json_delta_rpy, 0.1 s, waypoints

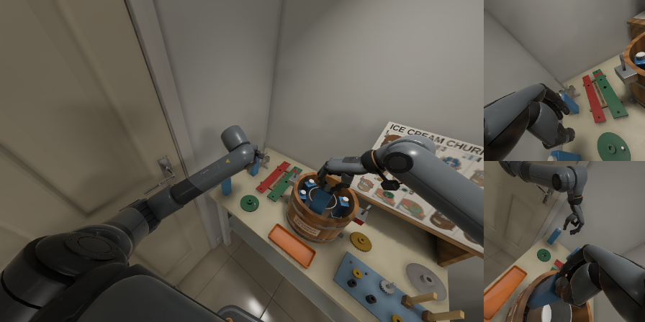R 553 -100 318, 0 0 -100, 32 95 0, 13, tips 17 32 123, 25 62 124, 6 60 124, -14 43 56. L 609 201 262, 2 0 -100, -100 -1 -2, 27, tips 17 -25 124, 25 -68 125, 6 -69 125, -13 -40 67. Base. Camera 127 33 742, 68 29 -67, 39 -92 0

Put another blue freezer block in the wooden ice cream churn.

{"right": {"position": {"x": 0.1, "y": -0.5, "z": -62.6}, "rotation": {"roll": -0.1, "pitch": -0.1, "yaw": 0.4}, "grip": 0.00, "thumb": {"thumb_x": 2.2, "thumb_y": 20.5, "thumb_z": -7.7}, "index": {"index_x": -1.0, "index_y": -11.8, "index_z": -4.1}, "middle": {"middle_x": 0.0, "middle_y": -11.0, "middle_z": -5.0}, "ring": {"ring_x": 0.3, "ring_y": -1.2, "ring_z": 1.3}}, "left": {"position": {"x": 0.4, "y": 0.6, "z": 0.4}, "thumb": {"thumb_x": -0.1, "thumb_y": -0.1, "thumb_z": 0.0}, "index": {"index_x": 0.5, "index_y": 0.0, "index_z": 0.0}, "middle": {"middle_x": 0.0, "middle_y": -0.4, "middle_z": -0.1}, "ring": {"ring_x": -0.2, "ring_y": 0.0, "ring_z": -0.8}}, "base": {"forward": -0.1, "left": 0.0, "turn_left": 0.0}}
